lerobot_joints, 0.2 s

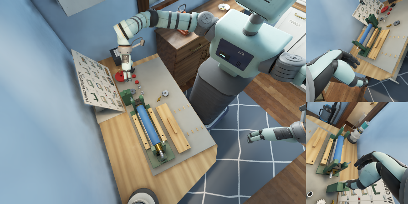R joints 85 71 -48 80 125 -88 14, 601 -276 293, 1 0 -100, 75 66 1, 43, tips 13 12 105, 18 67 105, 3 67 105. L joints 109 105 -79 113 139 -74 12, 451 312 316, 0 0 -100, -76 65 0, 41, tips 13 -12 105, 18 -66 106, 3 -65 105. Torso joints 214. Base. Camera 798 158 875, -27 -37 -89, -73 68 -6
{"right_j1.pos": 84.9, "right_j2.pos": 71.2, "right_j3.pos": -47.6, "right_j4.pos": 80.4, "right_j5.pos": 125.0, "right_j6.pos": -88.1, "right_j7.pos": 14.1, "right_grip.pos": 53, "right_thumb_x.pos": 12.7, "right_thumb_y.pos": 11.6, "right_thumb_z.pos": 104.5, "right_index_x.pos": 18.0, "right_index_y.pos": 67.0, "right_index_z.pos": 105.1, "right_middle_x.pos": 3.0, "right_middle_y.pos": 67.0, "right_middle_z.pos": 104.9, "left_j1.pos": 108.6, "left_j2.pos": 105.3, "left_j3.pos": -79.4, "left_j4.pos": 113.2, "left_j5.pos": 139.1, "left_j6.pos": -73.9, "left_j7.pos": 12.2, "left_grip.pos": 50, "left_thumb_x.pos": 12.7, "left_thumb_y.pos": -12.4, "left_thumb_z.pos": 104.8, "left_index_x.pos": 17.7, "left_index_y.pos": -65.8, "left_index_z.pos": 105.7, "left_middle_x.pos": 3.2, "left_middle_y.pos": -65.4, "left_middle_z.pos": 105.4, "t1.pos": 213.8, "forward.pos": 0.0, "left.pos": 0.0, "turn_left.pos": 0.0}

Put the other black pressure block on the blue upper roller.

{"right_j1.pos": 84.4, "right_j2.pos": 76.3, "right_j3.pos": -48.7, "right_j4.pos": 85.8, "right_j5.pos": 121.4, "right_j6.pos": -85.9, "right_j7.pos": 23.4, "right_grip.pos": 53, "right_thumb_x.pos": 12.7, "right_thumb_y.pos": 11.3, "right_thumb_z.pos": 104.5, "right_index_x.pos": 18.1, "right_index_y.pos": 66.8, "right_index_z.pos": 105.1, "right_middle_x.pos": 3.0, "right_middle_y.pos": 67.1, "right_middle_z.pos": 104.9, "left_j1.pos": 108.6, "left_j2.pos": 105.3, "left_j3.pos": -79.4, "left_j4.pos": 113.2, "left_j5.pos": 139.1, "left_j6.pos": -73.9, "left_j7.pos": 12.3, "left_grip.pos": 51, "left_thumb_x.pos": 13.1, "left_thumb_y.pos": -12.2, "left_thumb_z.pos": 104.8, "left_index_x.pos": 17.7, "left_index_y.pos": -66.5, "left_index_z.pos": 105.7, "left_middle_x.pos": 3.2, "left_middle_y.pos": -65.3, "left_middle_z.pos": 105.4, "t1.pos": 213.8, "forward.pos": -0.1, "left.pos": -0.1, "turn_left.pos": 0.0}
